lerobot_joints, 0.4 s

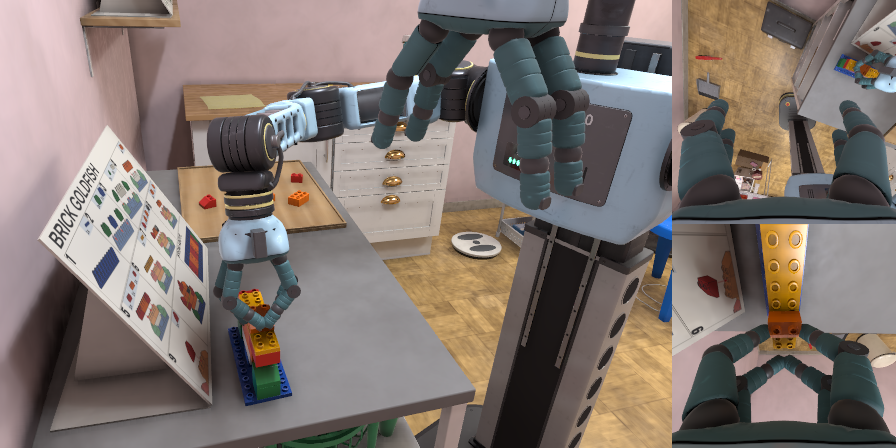R joints 81 26 -75 70 -93 84 62, 585 -86 117, 7 27 -96, -95 32 2, 25, tips 19 -20 130, 19 21 131, -19 5 126, -19 -5 126. L joints 127 6 -113 27 -57 115 -69, 558 165 406, 0 0 -100, 0 -100 0, 112, tips 19 66 131, 19 -66 131, -19 -66 131, -19 66 131. Torso joints 680. Base. Camera 837 367 511, -56 -69 -45, -79 61 4
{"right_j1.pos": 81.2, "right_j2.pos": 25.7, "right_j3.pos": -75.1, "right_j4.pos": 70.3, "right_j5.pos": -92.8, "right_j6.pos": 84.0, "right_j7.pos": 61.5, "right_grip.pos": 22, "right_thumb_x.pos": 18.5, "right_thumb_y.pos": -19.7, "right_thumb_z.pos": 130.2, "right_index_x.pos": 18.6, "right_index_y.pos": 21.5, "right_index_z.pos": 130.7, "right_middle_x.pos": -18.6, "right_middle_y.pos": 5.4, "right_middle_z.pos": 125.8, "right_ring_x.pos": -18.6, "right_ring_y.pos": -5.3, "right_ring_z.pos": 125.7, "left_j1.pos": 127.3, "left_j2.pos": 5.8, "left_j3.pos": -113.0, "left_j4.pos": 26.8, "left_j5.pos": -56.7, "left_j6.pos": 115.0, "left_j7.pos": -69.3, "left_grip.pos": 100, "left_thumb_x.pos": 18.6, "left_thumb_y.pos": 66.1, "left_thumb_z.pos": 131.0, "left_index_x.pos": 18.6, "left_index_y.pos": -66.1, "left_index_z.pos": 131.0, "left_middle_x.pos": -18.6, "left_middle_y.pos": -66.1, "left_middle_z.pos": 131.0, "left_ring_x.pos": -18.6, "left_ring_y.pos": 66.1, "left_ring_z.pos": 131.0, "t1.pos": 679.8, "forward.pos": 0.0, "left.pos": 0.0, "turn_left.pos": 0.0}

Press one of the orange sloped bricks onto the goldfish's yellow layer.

{"right_j1.pos": 79.8, "right_j2.pos": 25.7, "right_j3.pos": -75.6, "right_j4.pos": 69.6, "right_j5.pos": -93.2, "right_j6.pos": 82.7, "right_j7.pos": 60.6, "right_grip.pos": 9, "right_thumb_x.pos": 18.6, "right_thumb_y.pos": 1.6, "right_thumb_z.pos": 122.2, "right_index_x.pos": 18.6, "right_index_y.pos": -11.4, "right_index_z.pos": 114.7, "right_middle_x.pos": -18.6, "right_middle_y.pos": -9.3, "right_middle_z.pos": 116.9, "right_ring_x.pos": -18.6, "right_ring_y.pos": 9.4, "right_ring_z.pos": 116.9, "left_j1.pos": 126.5, "left_j2.pos": 4.3, "left_j3.pos": -113.3, "left_j4.pos": 23.8, "left_j5.pos": -57.0, "left_j6.pos": 115.6, "left_j7.pos": -70.5, "left_grip.pos": 100, "left_thumb_x.pos": 18.6, "left_thumb_y.pos": 66.1, "left_thumb_z.pos": 131.0, "left_index_x.pos": 18.6, "left_index_y.pos": -66.1, "left_index_z.pos": 131.0, "left_middle_x.pos": -18.6, "left_middle_y.pos": -66.1, "left_middle_z.pos": 131.0, "left_ring_x.pos": -18.6, "left_ring_y.pos": 66.1, "left_ring_z.pos": 131.0, "t1.pos": 679.2, "forward.pos": -0.1, "left.pos": 0.1, "turn_left.pos": 0.0}
